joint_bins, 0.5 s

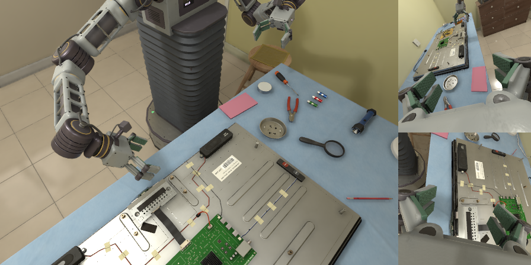R joints -5 69 23 73 -75 92 -90, 492 -651 184, 34 56 -75, 92 -38 13, 112. L joints 23 26 -18 121 -96 79 -44, 489 18 273, 8 -89 -44, -99 -3 -12, 112. Torso joints 313. Camera 856 -833 818, -39 46 -80, 75 66 0

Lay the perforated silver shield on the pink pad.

200 143 37 93 136 132 94 255 128 128 128 128 128 128 128 255 128
